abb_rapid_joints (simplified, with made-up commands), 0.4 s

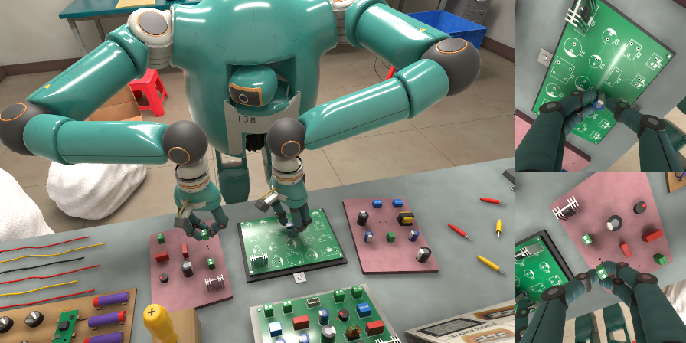R joints 72 61 -58 121 -101 93 4, 396 -182 72, -1 -1 -100, -36 -93 2, 1, tips 0 -10 145, 12 12 147, -12 5 145. L joints 101 34 -90 105 -96 76 -58, 396 2 43, 4 3 -100, -88 -47 -5, 13, tips 0 16 145, 12 -13 146, -12 -14 147. Torso joints 457. Base. Camera 808 -127 594, -73 11 -67, 19 98 -4
T_ROB_R: MoveAbsJ [71.8,61.3,-58.1,120.8,-100.7,93.0,3.9], v10, fine, tool0;
T_ROB_R: g_MoveTo 1.3;
T_ROB_R: Set_thumb [0.0,-9.9,144.9];
T_ROB_R: Set_index [11.5,11.6,147.5];
T_ROB_R: Set_middle [-11.5,5.3,145.2];
T_ROB_L: MoveAbsJ [100.7,33.9,-89.8,105.3,-96.4,75.5,-58.1], v10, fine, tool0;
T_ROB_L: g_MoveTo 12.8;
T_ROB_L: Set_thumb [0.0,16.2,144.9];
T_ROB_L: Set_index [11.5,-13.4,146.2];
T_ROB_L: Set_middle [-11.5,-13.9,146.7];
Set_torso [457.2];
Set_base [0.0,0.0,0.0];

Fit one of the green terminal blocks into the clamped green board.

T_ROB_R: MoveAbsJ [73.0,58.4,-58.1,120.1,-100.5,94.5,11.8], v50, fine, tool0;
T_ROB_R: g_MoveTo 0.0;
T_ROB_R: Set_thumb [0.0,1.3,139.8];
T_ROB_R: Set_index [11.5,-2.4,141.5];
T_ROB_R: Set_middle [-11.5,0.9,143.4];
T_ROB_L: MoveAbsJ [102.1,37.6,-88.2,107.7,-94.1,77.1,-56.3], v80, fine, tool0;
T_ROB_L: g_MoveTo 17.4;
T_ROB_L: Set_thumb [0.0,17.2,144.9];
T_ROB_L: Set_index [11.5,-16.4,146.2];
T_ROB_L: Set_middle [-11.5,-16.9,146.7];
Set_base [-0.1,0.0,0.0];
